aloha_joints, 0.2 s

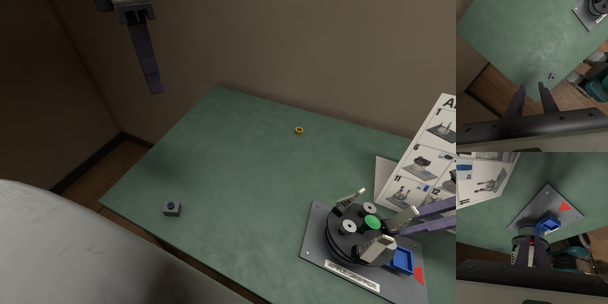R joints 86 52 -101 75 -44 85 76, 439 -221 99, -35 61 -71, -87 -50 0, 12. L joints 121 63 -93 103 -70 111 6, 400 329 307, 0 0 -100, -61 -79 0, 36. Torso joints 396. Base. Camera 140 35 512, 59 29 -76, 44 -90 0
[2.115, 1.098, -1.618, 1.803, -1.214, 1.933, 0.112, 0.28, 1.504, 0.914, -1.755, 1.315, -0.772, 1.486, 1.320, 0.10, 0.396, 0.000, 0.000, 0.000]

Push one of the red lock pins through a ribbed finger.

[2.115, 1.099, -1.618, 1.803, -1.214, 1.933, 0.112, 0.28, 1.503, 0.915, -1.754, 1.324, -0.772, 1.480, 1.326, 0.00, 0.396, 0.000, 0.000, -0.001]
